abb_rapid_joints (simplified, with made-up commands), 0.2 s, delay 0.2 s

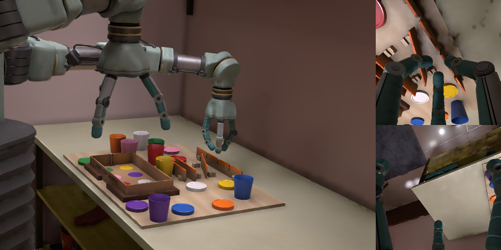R joints 113 4 -87 84 -108 119 132, 449 57 311, 0 0 -100, 0 100 0, 142, tips 0 -82 147, 71 41 147, -71 41 147. L joints 80 75 -85 43 -120 103 -12, 379 742 83, 0 0 -100, 60 80 0, 21, tips 0 19 147, 16 -9 146, -16 -9 147. Torso joints 360. Base. Camera 1019 -914 598, -40 88 -25, 90 42 6
T_ROB_R: MoveAbsJ [112.6,4.4,-86.8,84.3,-108.4,119.2,131.6], v10, fine, tool0;
T_ROB_R: g_MoveTo 142.1;
T_ROB_R: Set_thumb [0.0,-81.8,146.7];
T_ROB_R: Set_index [70.7,40.8,146.7];
T_ROB_R: Set_middle [-70.7,40.8,146.7];
T_ROB_L: MoveAbsJ [79.9,75.4,-84.5,42.5,-120.4,102.6,-11.7], v10, fine, tool0;
T_ROB_L: g_MoveTo 21.4;
T_ROB_L: Set_thumb [0.0,19.0,146.8];
T_ROB_L: Set_index [16.1,-9.3,146.3];
T_ROB_L: Set_middle [-16.1,-9.2,146.6];
Set_torso [359.7];
Set_base [0.0,0.0,0.0];

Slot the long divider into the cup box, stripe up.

T_ROB_R: MoveAbsJ [112.6,4.4,-86.8,84.4,-108.4,119.2,131.6], v10, fine, tool0;
T_ROB_L: MoveAbsJ [72.7,73.8,-82.8,39.2,-114.5,95.8,-10.9], v150, fine, tool0;
T_ROB_L: Set_thumb [0.0,18.6,147.0];
T_ROB_L: Set_index [16.3,-9.2,146.5];
T_ROB_L: Set_middle [-16.4,-9.3,146.7];
Set_base [0.1,0.0,0.0];
